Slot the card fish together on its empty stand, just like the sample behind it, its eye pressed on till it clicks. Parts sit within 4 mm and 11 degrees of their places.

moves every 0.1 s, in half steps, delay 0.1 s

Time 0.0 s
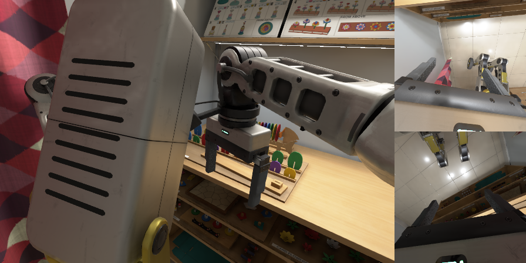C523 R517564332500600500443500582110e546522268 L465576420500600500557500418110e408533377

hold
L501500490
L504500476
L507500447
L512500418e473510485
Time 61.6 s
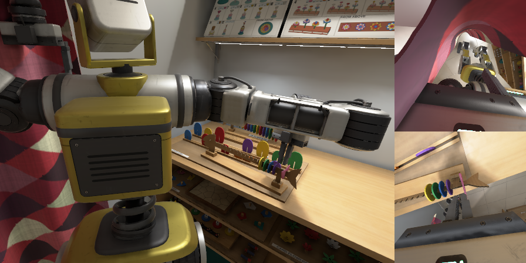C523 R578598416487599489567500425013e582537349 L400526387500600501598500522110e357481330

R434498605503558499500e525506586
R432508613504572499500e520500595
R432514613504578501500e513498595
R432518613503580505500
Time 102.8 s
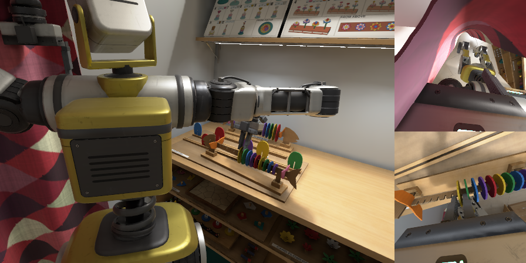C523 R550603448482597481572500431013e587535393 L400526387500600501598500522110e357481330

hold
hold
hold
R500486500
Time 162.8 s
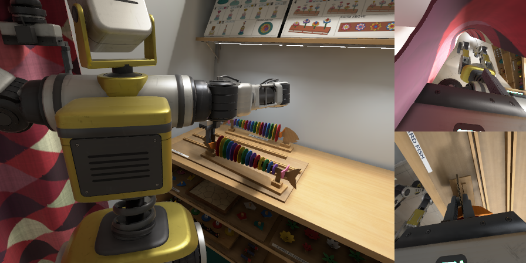C523 R517609477500600500569500572013e568538428 L400526387500600501598500522110e356481331

hold
hold
hold
hold
hold
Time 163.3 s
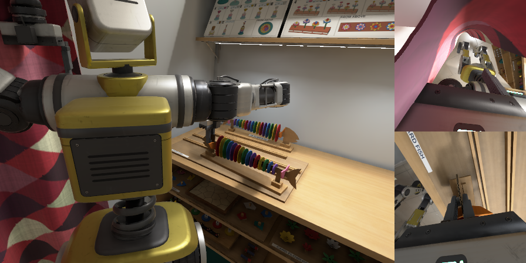C523 R517609477500600500569500572013e568538428 L400526387500600501598500522110e356481331

hold
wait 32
R500500500500500500514
hold
hold
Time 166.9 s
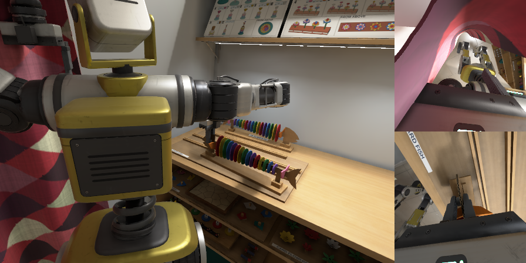C523 R517609477500600500569500572016e568538428 L400526387500600501598500522110e356481331

R500488500
R500472500
R500448500
R500424500
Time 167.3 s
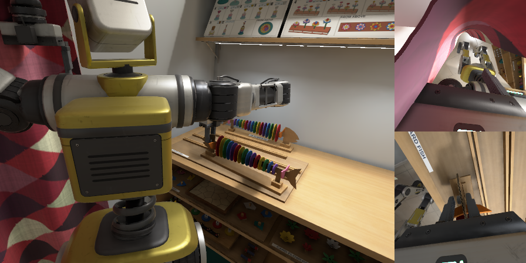C523 R517606477500600500569500572027e568537428 L400526387500600501598500522110e356481331

R500414494
R500414481
R499426472
R499442470
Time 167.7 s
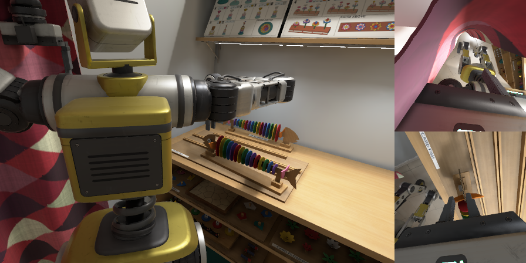C523 R517591476500600500569500572027e570533426 L400526387500600501598500522110e356481331

R499462477e505482491
R499478483
R501490492
hold
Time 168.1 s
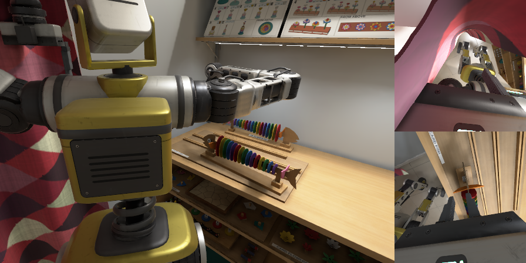C523 R517579470500600500569500572027e572529424 L400526387500600500598500522110e357482331

hold
hold
hold
hold
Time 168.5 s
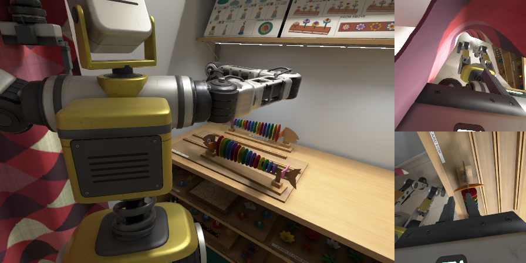C523 R517579469500600500569500572027e572529424 L400526387500600501598500522110e357482331

hold
hold
hold
hold
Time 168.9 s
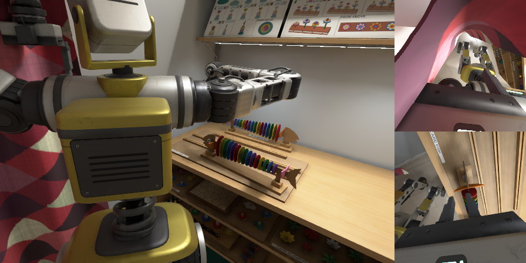C523 R517579469500600500569500572027e572529424 L400526387500600501598500522110e357482331

done
